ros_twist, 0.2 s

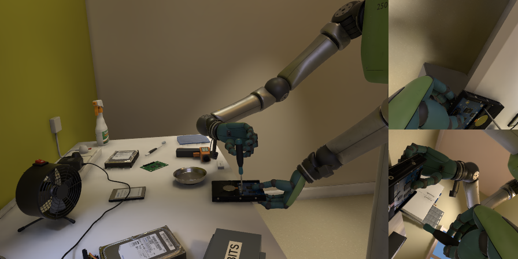R 582 -20 137, 39 92 -9, -92 39 2, 13, tips 14 30 126, 21 58 124, 4 58 123, -12 66 122, -27 70 109. L 527 -25 4, 84 -54 -6, -4 -18 98, 10, tips 16 -30 126, 22 -56 124, 5 -54 122, -12 -53 120, -28 -62 109. Camera 878 607 373, -25 -94 -24, -96 27 -4

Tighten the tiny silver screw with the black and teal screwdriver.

right_twist: {linear: {x: 0.002, y: 0.008, z: 0.001}, angular: {x: 0.00, y: 0.00, z: 0.18}}
right_gripper: {position: 0.000}
right_thumb: {thumb_x: 0.000, thumb_y: 0.000, thumb_z: 0.000}
right_index: {index_x: 0.000, index_y: 0.000, index_z: 0.000}
right_middle: {middle_x: 0.000, middle_y: 0.000, middle_z: 0.000}
right_ring: {ring_x: 0.000, ring_y: 0.000, ring_z: 0.000}
right_little: {little_x: 0.000, little_y: 0.000, little_z: 0.000}
left_twist: {linear: {x: 0.000, y: 0.000, z: 0.000}, angular: {x: 0.00, y: 0.00, z: 0.00}}
left_gripper: {position: 0.000}
left_thumb: {thumb_x: 0.000, thumb_y: 0.000, thumb_z: 0.000}
left_index: {index_x: 0.000, index_y: 0.000, index_z: 0.000}
left_middle: {middle_x: 0.000, middle_y: 0.000, middle_z: 0.000}
left_ring: {ring_x: 0.000, ring_y: 0.000, ring_z: 0.000}
left_little: {little_x: 0.000, little_y: 0.000, little_z: 0.000}
